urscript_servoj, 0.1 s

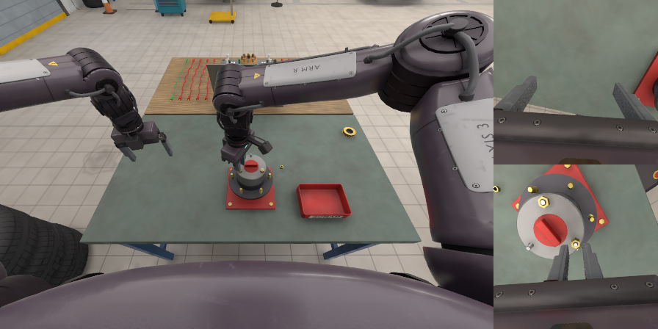R joints 108 6 -111 90 -71 17 114, 459 24 206, 0 -1 -100, -87 50 0, 19. L joints 122 52 -131 99 -72 16 -38, 493 322 216, 0 0 -100, 18 -98 0, 110. Torso joints 785. Base. Head 0 55. Camera 128 3 685, 57 0 -82, 0 -100 0
servoj([1.8796, 0.1041, -1.9307, 1.5792, -1.2458, 0.3020, 1.9889]) # right
rq_move(211) # right
servoj([2.1260, 0.9143, -2.2926, 1.7204, -1.2563, 0.2828, -0.6572]) # left
rq_move(0) # left
set_torso([0.785])
set_base([0.000, 0.000, 0.0000])
set_head([-0.0011, 0.9609])

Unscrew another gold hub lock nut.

servoj([1.8429, 0.0996, -1.9476, 1.5729, -1.2270, 0.2681, 1.9965]) # right
set_base([0.000, 0.000, 0.0001])
set_head([0.0009, 0.9618])
